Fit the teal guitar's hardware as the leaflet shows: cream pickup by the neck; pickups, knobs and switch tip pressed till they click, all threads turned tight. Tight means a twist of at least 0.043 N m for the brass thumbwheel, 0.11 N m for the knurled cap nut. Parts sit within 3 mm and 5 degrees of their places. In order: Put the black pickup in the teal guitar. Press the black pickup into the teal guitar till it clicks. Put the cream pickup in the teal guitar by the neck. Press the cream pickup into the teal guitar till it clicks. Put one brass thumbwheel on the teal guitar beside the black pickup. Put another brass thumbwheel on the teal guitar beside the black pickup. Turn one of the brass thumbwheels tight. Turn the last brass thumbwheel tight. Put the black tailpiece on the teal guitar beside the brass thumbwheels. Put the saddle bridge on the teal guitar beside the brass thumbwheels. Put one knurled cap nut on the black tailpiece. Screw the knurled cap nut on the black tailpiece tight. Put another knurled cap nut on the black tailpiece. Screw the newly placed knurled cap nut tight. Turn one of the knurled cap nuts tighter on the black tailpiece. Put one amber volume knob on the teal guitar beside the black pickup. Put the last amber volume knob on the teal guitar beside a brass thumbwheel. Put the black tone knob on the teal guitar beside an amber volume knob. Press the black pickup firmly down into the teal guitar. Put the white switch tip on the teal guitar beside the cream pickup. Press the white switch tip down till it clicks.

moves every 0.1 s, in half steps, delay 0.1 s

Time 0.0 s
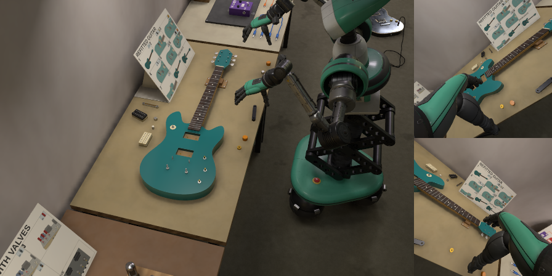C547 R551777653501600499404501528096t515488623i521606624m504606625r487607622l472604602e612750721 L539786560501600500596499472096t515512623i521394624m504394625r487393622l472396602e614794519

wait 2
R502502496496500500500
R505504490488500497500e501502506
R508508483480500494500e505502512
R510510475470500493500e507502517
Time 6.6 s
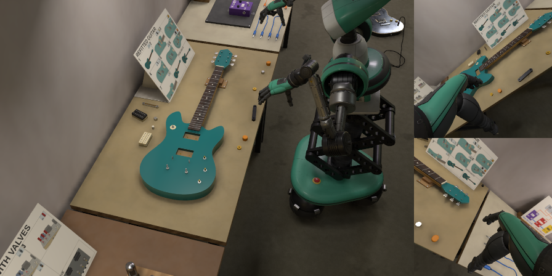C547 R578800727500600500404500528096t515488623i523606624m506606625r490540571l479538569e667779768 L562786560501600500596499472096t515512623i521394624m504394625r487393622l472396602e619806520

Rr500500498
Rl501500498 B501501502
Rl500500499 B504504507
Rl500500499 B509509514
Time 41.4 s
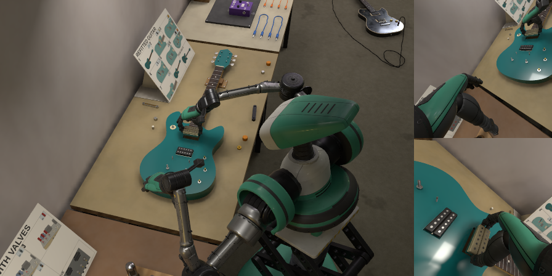C547 R474830564502600499404502527065t515502624i524582626m506582625r490543556l478541551e579782577 L458786448501600500570499429096t515512623i521394624m504394625r487393622l472396602e489806385

R500510500
R500504500
R502502500
hold
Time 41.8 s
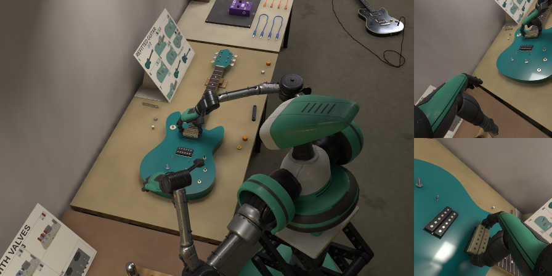C547 R474832564502600498404503527065t515502624i524582626m506582625r490543556l478541551e579783577 L458786448501600500570499429096t515512623i521394624m504394625r487393622l472396602e489806385

hold
hold
hold
hold
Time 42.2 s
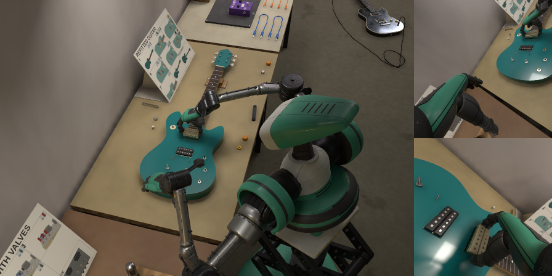C547 R474832564502600498404503527065t515502624i524582626m506582625r490543556l478541551e579783577 L458786448501600500570499429096t515512623i521394624m504394625r487393622l472396602e489806385

R500500498
R498502498
R498504498
R500504500
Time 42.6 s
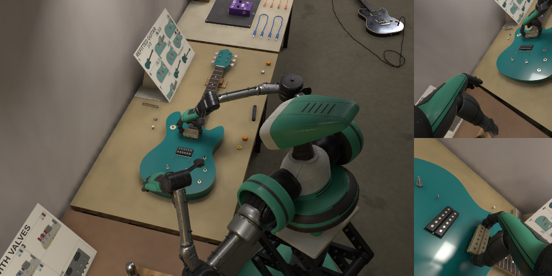C547 R474833563502600498404503527065t515502624i524582626m506582625r490543556l478541551e579783577 L458786448501600500570499429096t515512623i521394624m504394625r487393622l472396602e489806385

R502504500
R502504500
hold
R500502500
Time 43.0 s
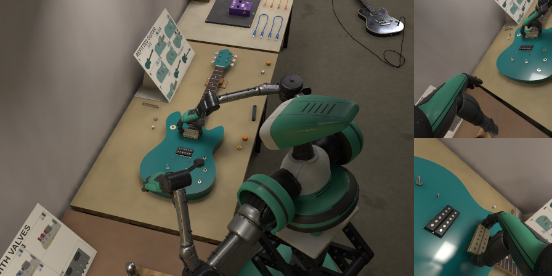C547 R474834563502600498404503527065t515502624i524582626m506582625r490543556l478541551e579784577 L458786448501600500570499429096t515512623i521394624m504394625r487393622l472396602e489806385

hold
hold
hold
hold
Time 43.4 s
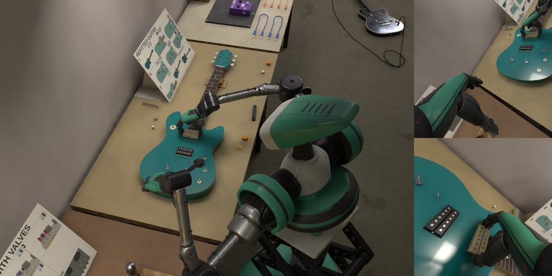C547 R474834564502600498404502527065t515502624i524582625m506582625r490543556l478541551e579784577 L458786448501600500570499429096t515512623i521394624m504394625r487393622l472396602e489806385

hold
R500502498
R500504498
R500506498
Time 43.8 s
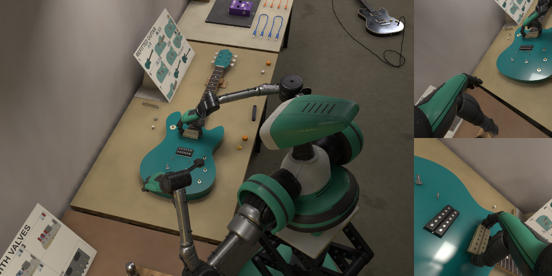C547 R474834564502600498404502527065t515502624i524582625m506582625r490543556l478541551e579784577 L458786448501600500570499429096t515512623i521394624m504394625r487393622l472396602e489806385

R500508498
hold
Ri498491499m501491499
hold
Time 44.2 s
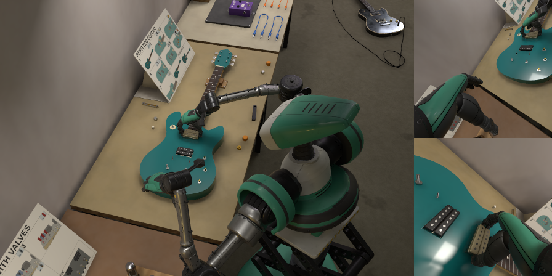C547 R474834564502600498404502527065t514502624i524582625m506582625r490543556l478541551e579784577 L458786448501600500570500429096t515512623i521394624m504394625r487393622l472396602e489806385

hold
R502502498t501510501i500495500m500496500
R502498498t500499500i501500500m499500500
Ri500501500m500501500
